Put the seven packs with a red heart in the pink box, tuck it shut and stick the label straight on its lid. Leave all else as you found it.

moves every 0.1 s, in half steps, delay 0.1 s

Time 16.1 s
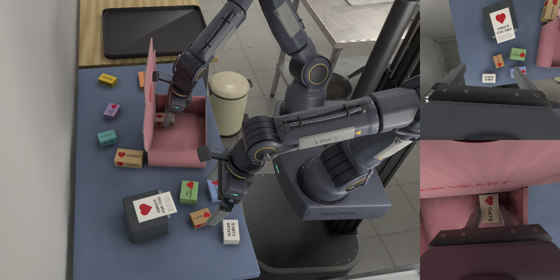C547 R476729481468595499498500600047e541629527 L511691380466594500501500600110e607615389

hold
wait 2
R500476500
R500448500
R502418502
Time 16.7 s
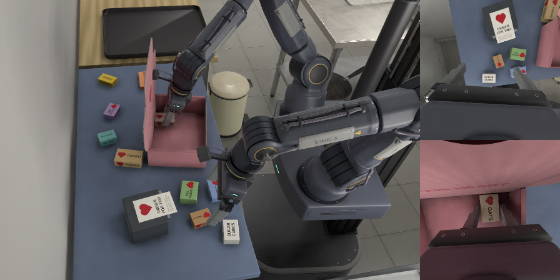C547 R476725480468595499497500600047e541629528 L511691380466594500501500600110e606615389

R503404507500498502505
R503412531497486504500
R503432557495474505500
R503464578495468507500
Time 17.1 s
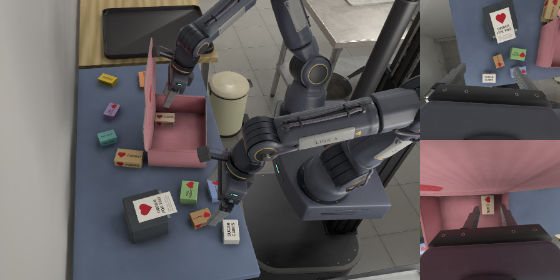C547 R476707485466594496491501600047e550624533 L511691380466594500501500600110e606615389

R504486584492464509500
R506498584492464509500
R506498584492464509500
R501498579494462509500e532510552
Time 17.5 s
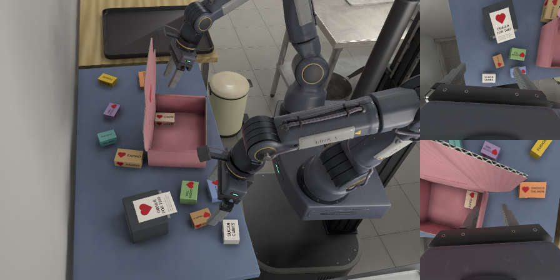C547 R477704502463591481465505594052e562622546 L511691380466594500501500600110e606615389

R494498570494462509500
R485500556492462509500
R474500544492462509500
R463500530494462509500
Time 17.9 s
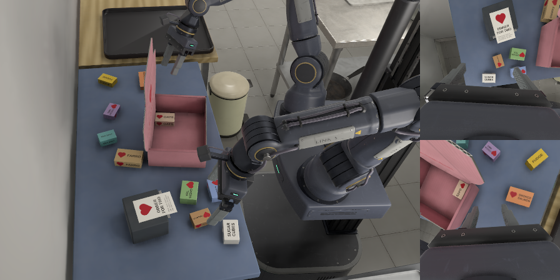C547 R474704517465587465438507578052e565626559 L511691380466594500501500600110e606615389

R453500516494462509500
R443500501492462509500
R433500489492462509500
R422500479492462509500
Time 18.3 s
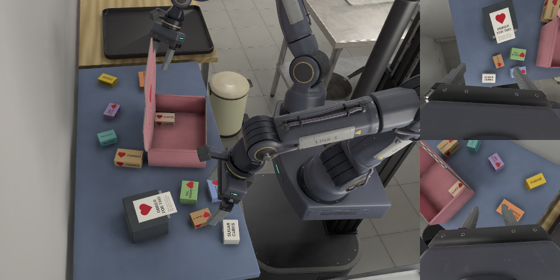C547 R462704519472583451418506557052e553638565 L511691380466594500501500600110e606615389

R419500472492464509500
R418504468494464509500
R421508464494466509500
R430524456494472509500
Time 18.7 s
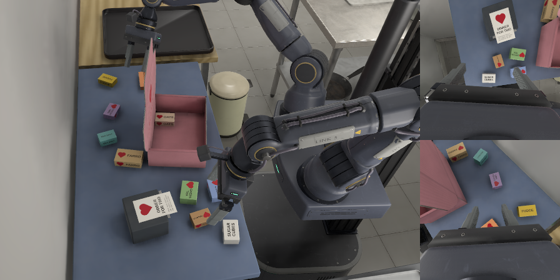C547 R446705513481579442406503535052e537651562 L511691380466594500501500600110e606615389

R442542448495478507500
R465544456
R483536467500498502500
R495518483
